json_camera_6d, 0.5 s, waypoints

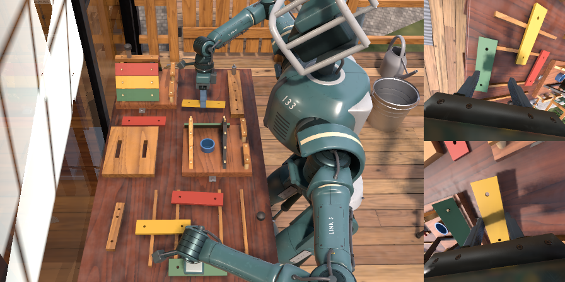R -30 -147 1573, -2 86 51, 6 -51 86, 45. L -43 297 1116, -1 34 94, 1 -94 34, 62. Base. Camera 1098, 2 -69 -72
{"right": {"position": [-0.030, -0.147, 1.573], "rotation": [-0.998, -0.046, 0.040, 0.057, -0.510, 0.858], "gripper": 0.045}, "left": {"position": [-0.043, 0.297, 1.116], "rotation": [-1.000, -0.015, -0.009, 0.011, -0.940, 0.342], "gripper": 0.062}, "base": [0.000, 0.000, 0.000]}

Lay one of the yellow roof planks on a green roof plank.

{"right": {"position": [-0.019, -0.133, 1.485], "rotation": [-1.000, -0.002, -0.014, -0.014, 0.024, 1.000], "gripper": 0.035}, "left": {"position": [-0.043, 0.297, 1.116], "rotation": [-1.000, -0.015, -0.009, 0.011, -0.940, 0.342], "gripper": 0.062}, "base": [0.000, 0.000, 0.000]}
